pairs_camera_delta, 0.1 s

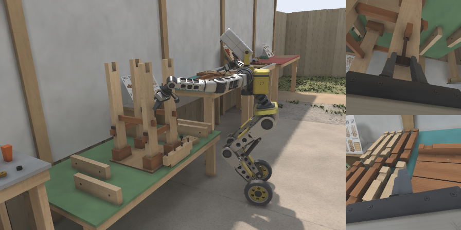R 475 -467 2820, -89 35 30, 20 -30 93, 0. L -103 -47 1676, -46 69 56, -56 27 -79, 31. Base. Camera 846, -5 -96 -28

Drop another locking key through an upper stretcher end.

R: position x=+0 y=+0 z=+0 | L: position x=-13 y=+6 z=+6 rotation rx=-0.9 ry=-0.1 rz=-0.4 grip=-31 | base forward=+0 left=+0 turn_left=+0.0
